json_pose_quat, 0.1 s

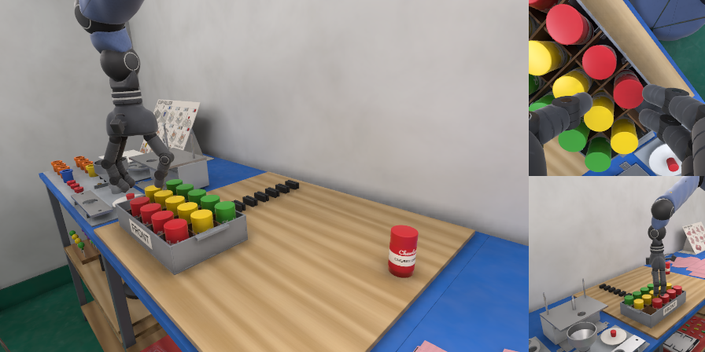R 492 125 153, 0 -1 -100, -82 57 0, 54, tips 0 -39 176, 15 37 178, -15 37 178. Base. Camera 373 -635 388, 49 81 -32, 85 -53 -5
{"arm": {"position": [0.492, 0.125, 0.153], "rotation": [0.002, 0.463, -0.886, 0.003], "gripper": 0.054, "thumb": [0.000, -0.039, 0.176], "index": [0.015, 0.037, 0.178], "middle": [-0.015, 0.037, 0.178]}, "base": [0.000, 0.000, 0.000]}

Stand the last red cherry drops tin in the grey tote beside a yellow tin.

{"arm": {"position": [0.522, 0.088, 0.173], "rotation": [0.003, 0.463, -0.886, 0.003], "index": [0.015, 0.038, 0.178], "middle": [-0.015, 0.037, 0.177]}}
